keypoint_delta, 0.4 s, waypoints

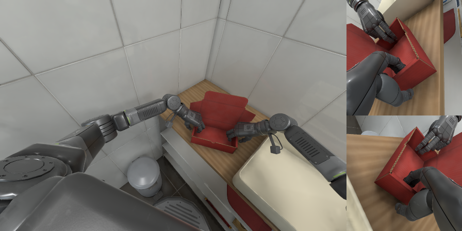R 321 612 345, 6 99 13, -95 2 30, 35, tips 15 27 124, 23 77 125, 6 77 125, -10 42 60, -21 40 54. L 111 615 412, 14 98 11, -94 10 31, 30, tips 15 -24 124, 24 -69 125, 7 -70 125, -10 -41 59, -22 -40 54. Base. Head 22 50. Camera 1449, 0 77 64, 100 0 0

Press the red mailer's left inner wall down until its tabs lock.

R499503500496500500504500498t499496501i500495501m500495500r500499510l500500504 L500503500495500500504499497t500502500i500497500m500499500r500501511l500501504 B500500500 E500500
